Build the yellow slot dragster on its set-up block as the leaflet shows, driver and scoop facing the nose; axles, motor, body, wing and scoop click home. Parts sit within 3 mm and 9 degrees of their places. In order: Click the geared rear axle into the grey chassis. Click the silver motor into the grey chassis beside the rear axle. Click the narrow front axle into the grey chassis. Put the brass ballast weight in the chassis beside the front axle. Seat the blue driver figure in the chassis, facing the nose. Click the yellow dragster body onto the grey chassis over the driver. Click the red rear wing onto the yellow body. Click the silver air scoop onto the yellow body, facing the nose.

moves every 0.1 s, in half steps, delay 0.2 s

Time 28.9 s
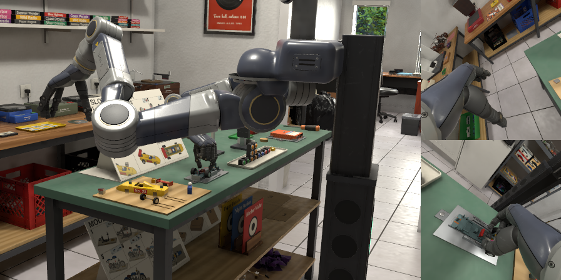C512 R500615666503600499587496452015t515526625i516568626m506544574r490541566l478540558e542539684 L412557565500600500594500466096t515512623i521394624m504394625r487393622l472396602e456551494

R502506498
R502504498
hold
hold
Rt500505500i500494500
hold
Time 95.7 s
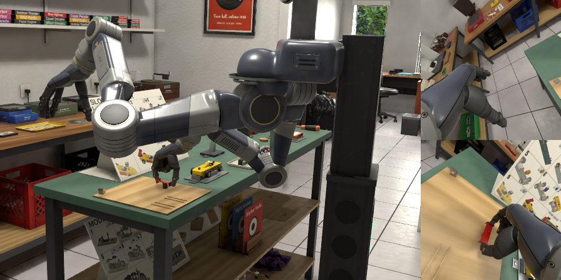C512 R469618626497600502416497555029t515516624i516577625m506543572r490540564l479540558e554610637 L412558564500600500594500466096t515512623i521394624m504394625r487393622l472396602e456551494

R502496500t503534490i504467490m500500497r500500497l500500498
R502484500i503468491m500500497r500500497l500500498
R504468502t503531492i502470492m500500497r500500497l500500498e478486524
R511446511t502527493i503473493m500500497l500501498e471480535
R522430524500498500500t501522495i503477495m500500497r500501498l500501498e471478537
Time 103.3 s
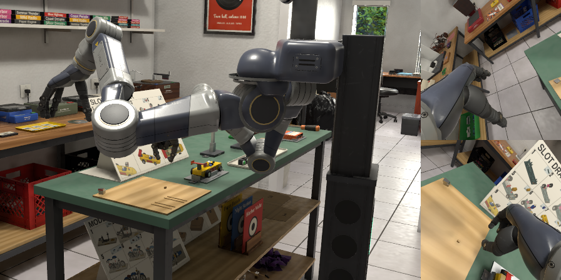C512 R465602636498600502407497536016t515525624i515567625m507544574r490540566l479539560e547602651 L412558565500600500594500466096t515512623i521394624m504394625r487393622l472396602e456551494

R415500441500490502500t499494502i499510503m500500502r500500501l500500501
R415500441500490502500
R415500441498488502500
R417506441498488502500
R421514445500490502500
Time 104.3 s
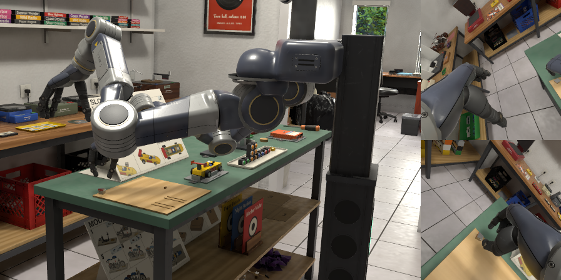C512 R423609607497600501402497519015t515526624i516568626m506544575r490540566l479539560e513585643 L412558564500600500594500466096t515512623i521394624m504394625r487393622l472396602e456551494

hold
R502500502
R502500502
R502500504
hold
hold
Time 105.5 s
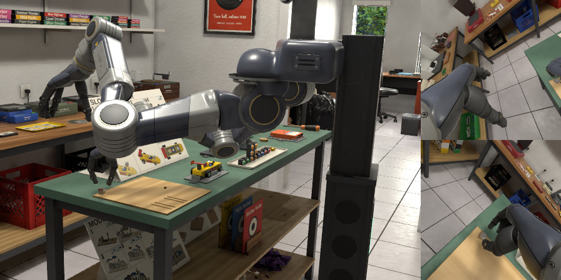C512 R423616608497600501402497522015t515526624i516568626m506544575r490540566l479539560e515588642 L412558564500600500594500466096t515512623i521394624m504394625r487393622l472396602e456551494

hold
R502498500
hold
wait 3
R502496500
hold
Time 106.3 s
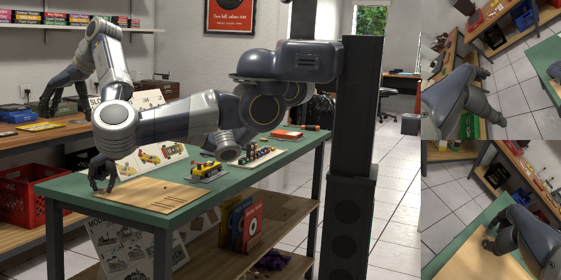C512 R423620608496600501403496522015t515526624i516568626m506544575r490540566l479539560e516590641 L412558564500600500594500466096t515512623i521394624m504394625r487393622l472396602e456551494

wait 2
R502500500t500506500i500495500
R502502500
Rt500506500i500494500
Rt500504500i500494500
Rt500501499i500497499
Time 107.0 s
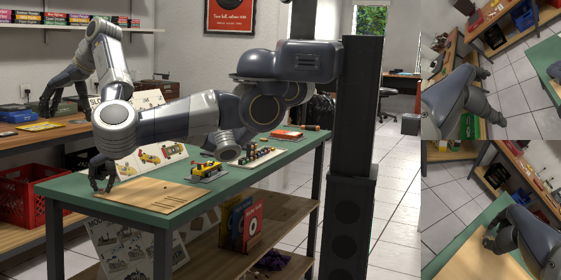C512 R423620608496600501403496522009t515530624i516565626m506544575r490540566l479539560e516590641 L412558564500600500594500466096t515512623i521394624m504394625r487393622l472396602e456551494

Rt501506498i501493498m500500498r500500499l500500499
Rt501512497i502489496m500500497r500500497l500500497
Rt501515496i502487496l501500497
Rm500500497r500500497
R504484500m500500497r500500497l501501498
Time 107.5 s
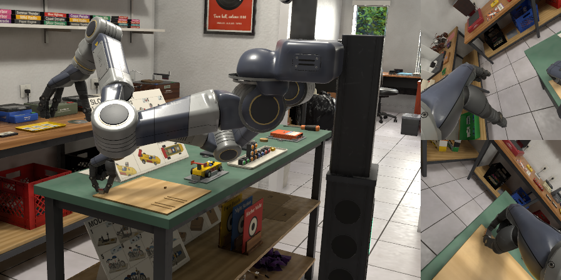C512 R423620608496600501403496522004t515533624i516559625m506544574r490541566l479539559e516590641 L412558564500600500594500466096t515512623i521394624m504394625r487393622l472396602e456551494

R504466502500498500500i502487495m500500497l501500498
R513436509500490500500m500500497r500500497l500500498
R524414520500480500500t502513496m500500497r500500497l500500498e497474534
R541426535500462500500e518482551
R556454545500448498500m500500497r500501497l500501498
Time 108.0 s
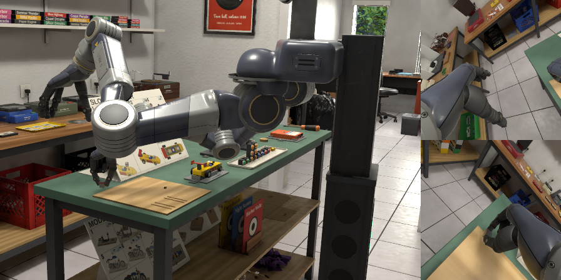C512 R424613609496600501402496519002t515534624i516559625m507544569r490540561l479540555e515588643 L412558564500600500594500466096t515512623i521394624m504394625r487393622l472396602e456551494

R561478551500444498500
R561492551498442500500
R561498551498442500500i502488496m500501497r499501499l500501499
R561500551500442498500
R560500549500440498500
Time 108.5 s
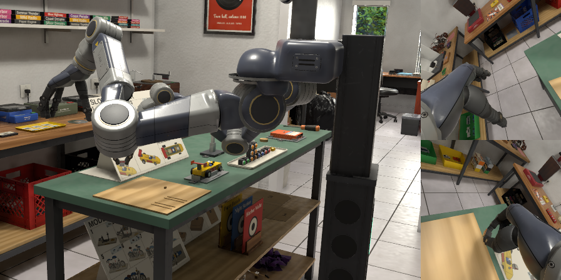C512 R437601621496600499404496473002t515534624i516559625m507544565r490541557l479541552e527588656 L412558565500600500594500466096t515512623i521394624m504394625r487393622l472396602e456551494

R560500549498442500500r500501499
R561500551498442500500
R561502551500442498500
R561500551500442498500e510476527
R560500549500442498500e508472527
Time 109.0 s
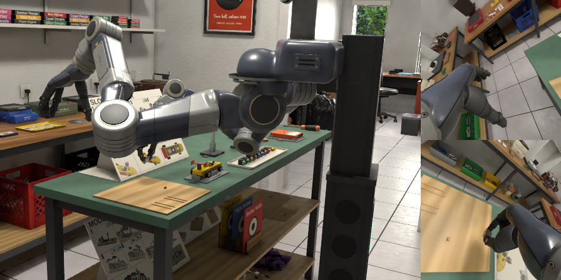C512 R454601634497600497433496426003t515534624i516559625m507545562r490542556l478542551e537588663 L412558565500600500594500466096t515512623i521394624m504394625r487393622l472396602e456551494

R560500549500442498500e504470526
R560500549500442498500e509456535
R560500549500442498500e514440547
R561500551500442498500e516432547
R561500551500442498500e514428541
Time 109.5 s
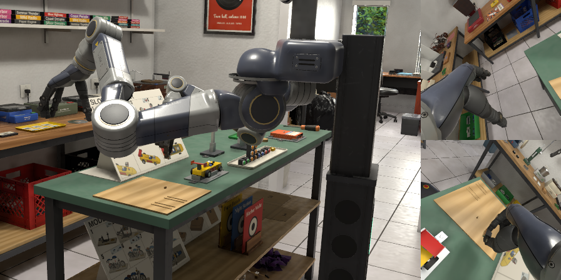C512 R468601647498600497477496403003t515534624i516559625m507545562r490542556l478542551e541581671 L412558565500600500594500466096t515512623i521394624m504394625r487393622l472396602e456551494

R558500549500442498500e513426535
R558500547500442500500e513426531
R560498547500444500500e513416529
R560498549500444498500e510406523
R560500549500442498500e507414513
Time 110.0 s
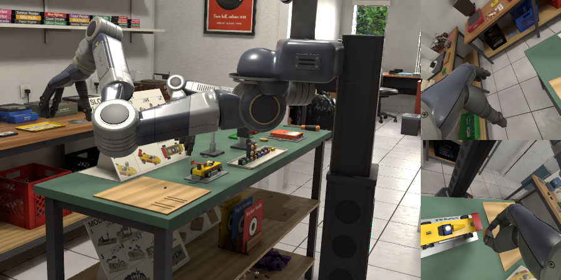C512 R486601662501600497537497407003t515534624i516559625m507545562r490542556l478542551e547561682 L412558565500600500594500466096t515512623i521394624m504394625r487393622l472396602e456551494

R558504547500442500500e505428508
R556510543500444500500e506432503 Le498500502
R545524536500454500500e502444500
R532532525500468500500e498466498
R519522512500482500500e494486499
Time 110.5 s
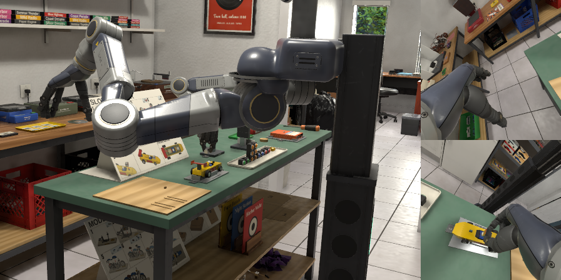C512 R503603676503600498580496440003t515534624i516559625m507545562r490542556l478542551e551539686 L412558565500600500594500466096t515512623i521394624m504394625r487393622l472396602e456551494

Re494496499
R502500498
hold
hold
hold
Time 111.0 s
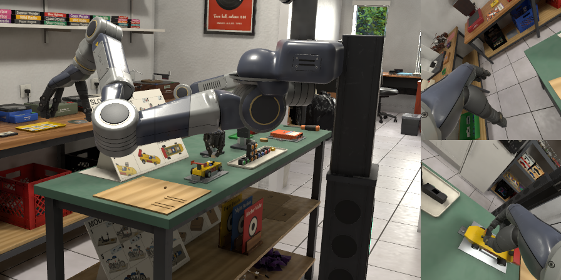C512 R507608680503600498589496454003t515534624i516559625m507545562r490542556l478542551e551534686 L412558565500600500594500466096t515512623i521394624m504394625r487393622l472396602e456551494

hold
R500500496
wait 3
R502506500500502500500
R502514500
R502514500
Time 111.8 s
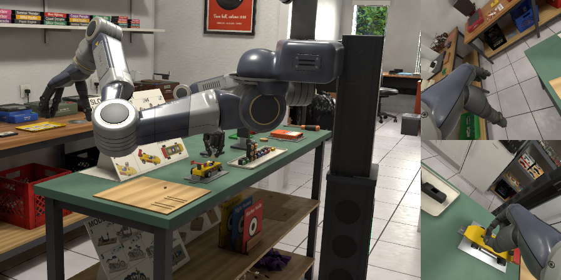C512 R507608680503600498588496453003t515534624i516559625m507545562r490542556l478542551e551534686 L412558565500600500594500466096t515512623i521394624m504394625r487393622l472396602e456551494

R502512498
R502510498
R502508498
R502504498
hold
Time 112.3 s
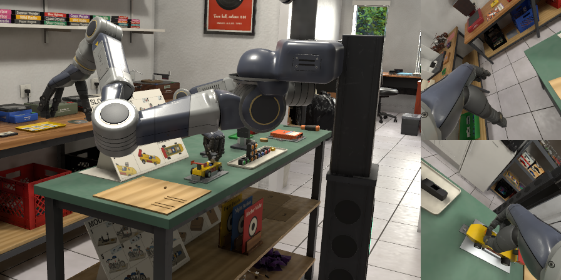C512 R507612680503600498588496453003t515534624i516559625m507545562r490542556l478542551e550536686 L412558565500600500594500466096t515512623i521394624m504394625r487393622l472396602e456551494

hold
R502500498t501507498i501494498
Rt500501500i500499500
Rt500498500i500502500
R502494498t500497500i500503500
R502482498t500497500i500503500
R502474498e496480498
R502480498t500498500i499502500m500499504r500500503l500499502e496484498
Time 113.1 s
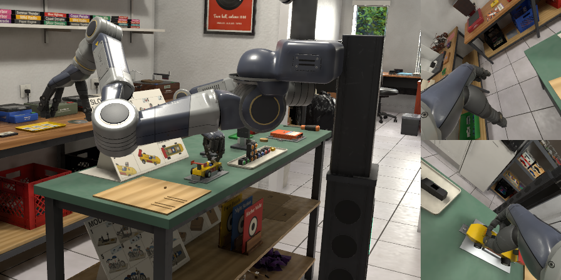C512 R507611680503600498588496453007t515532624i516562625m507545562r490542556l478542551e550537686 L412558565500600500594500466096t515512623i521394624m504394625r487393622l472396602e456551494

Rr500499504l501498505e500500500
Rm500499508r500497504l500499504
Rt500499500m500500505r500499505
Rl500500502
Rm499500502r500500504
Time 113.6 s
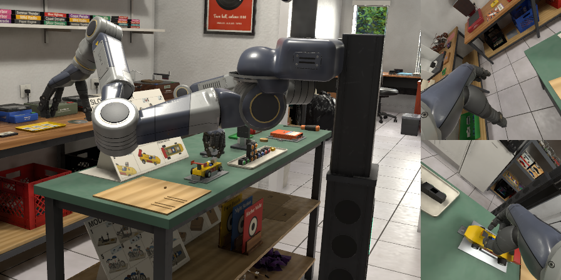C512 R507608680503600498588496453010t515530624i515565625m507544569r490540560l478540555e551534686 L412557565500600500594500466096t515512623i521394624m504394625r487393622l472396602e456550494

Rt500505500i500495500m499500504r500500504l501499504
R502496498
Ri500495500m500500503r500500501
Rt500504500i501495500
R500502498t500504500i501495500
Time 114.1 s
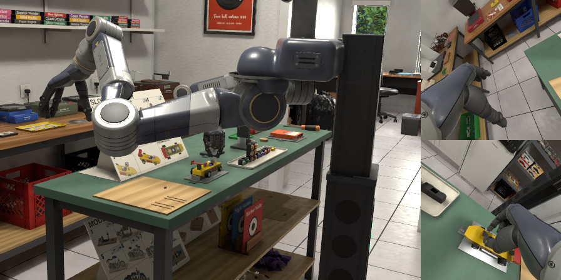C512 R507608680503600498588496453004t515533624i515560626m506544574r490540566l479539560e551534686 L412558565500600500594500466096t515512623i521394624m504394625r487393622l472396602e456550494

Rt500504500i501495500
R502504498t500504500i500495500
R502506498t500504500i500495500
R502510498t500504500
R502520498
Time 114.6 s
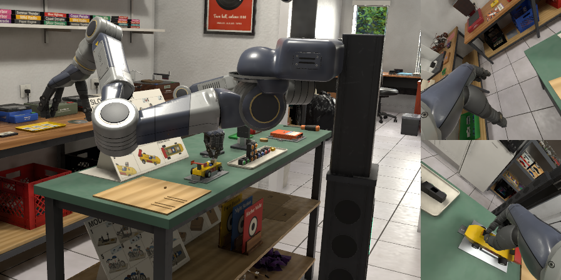C512 R507609680503600498588496453000t515539624i516554626m506544574r490540566l479539560e551535686 L412558565500600500594500466096t515512623i521394624m504394625r487393622l472396602e456550494

R502522498t500506498i501492498m500500499l500500499
R502520498t501512496i502488496m500500497r500500497l500500497
R502512500t502516494i503484494l501500497
R500498500m500500497r500500497e496492498
R502492500m500500497r500500497l501501497
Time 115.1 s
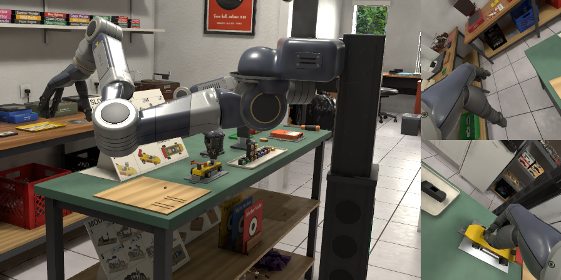C512 R507610680503600499588496453000t515540624i517551625m506544573r490540564l478539558e550536686 L412558564500600500594500466096t515512623i521394624m504394625r487393622l472396602e456550494

Ri503485494m500500497
Rm500500497r500500497
R502496498m500500497r500500497l500500498
Rm500500497l500500498
Rt501508498i501495498m500501498r500501499l500501499
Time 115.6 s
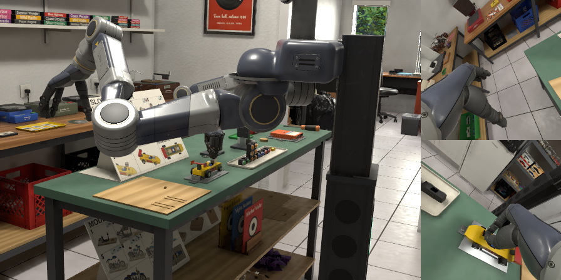C512 R507609680503600498588496453000t515540624i517549625m506544568r490540560l479540554e551534686 L412557565500600500594500466096t515512623i521394624m504394625r487393622l472396602e456551494

Rm500501500l500500501
Rt501505499i500499500m500500502r500501501
R502498498t501498499i499508501m500499505r500500503l501498503
Rt501491500i498517502m500500506r500499503l501498503
R502500498t500490499i498515500m500500506l500499505
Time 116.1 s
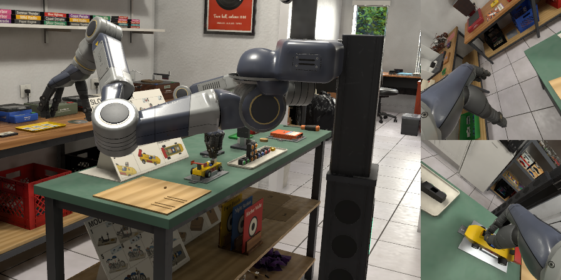C512 R507609680503600498588496453000t514539625i517550625m506544567r490541559l478540554e550534686 L412557565500600500594500466096t515512623i521394624m504394625r487393622l472396602e456551494

R502506498r500500502l500501503
R502512498t500496500r500500502l500501503
R502512498
R502512498r500500502
Rr500500502
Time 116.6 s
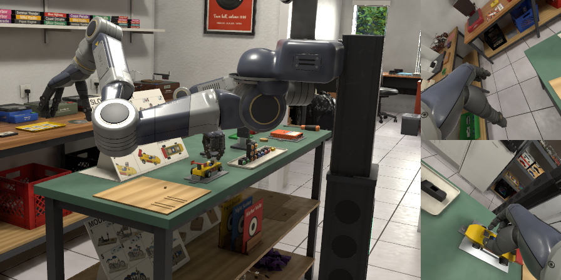C512 R507611680503600498588496453011t515529624i515565625m506544574r490540564l479539559e550535686 L412557565500600500594500466096t515512623i521394624m504394625r487393622l472396602e456551494

hold
hold
R502500500t500506500i500495500
R502502500
Rt500506500i501495500
R500500498t500503499i500497499
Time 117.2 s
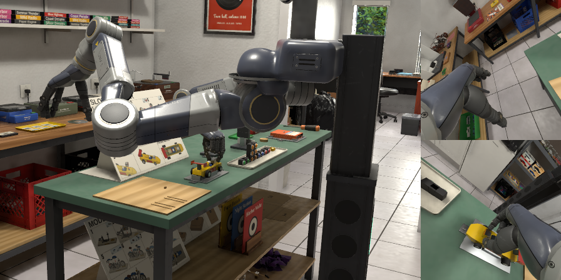C512 R507612680503600498588496453008t515531625i515563626m506544574r490540566l479539560e550536686 L412557565500600500594500466096t515512623i521394624m504394625r487393622l472396602e456551494

Rt500508497i501492497m500500498r500500499l500500498
R502500498t501513496i502487496m500500497r500500497
Rt501514496i502487496m500500497l501500497
Rm500500497r500500497
R502498498t502516494i503485494m500500497r500500497l501501497
R502498498502500500500t502517494i503484494m500500497
R502496498504500500500t502516494m500500497r500500497l500500498
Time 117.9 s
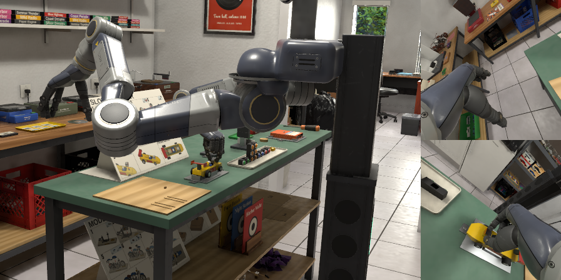C512 R507613680503600498588496453002t515535624i516559625m506544571r491540563l479539557e550537686 L412558565500600500594500466096t515512623i521394624m504394625r487393622l472396602e456551494

R502494496506500497500t502517494i503483494m500500497r499500497l500500498
R500492496506500497500i502483493m500500497l500500498
R500492496504500498500m500500497r500501498l500501498
Rm500500497l500501498
hold
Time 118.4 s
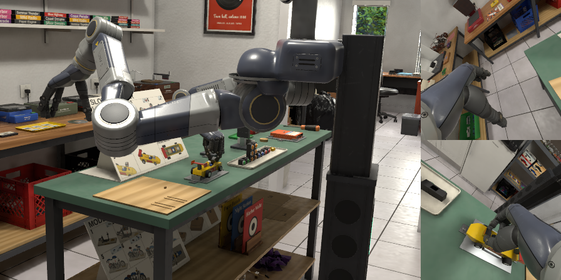C512 R507612679505600502588497453002t515535624i517559625m506544566r490540558l479540553e549536686 L412558565500600500594500466096t515512623i521394624m504394625r487393622l472396602e456551494

Ri503484494m500501498r499501499
hold
R502502498498504502500
R502504496r500501499l500501499
R504504498496502502500
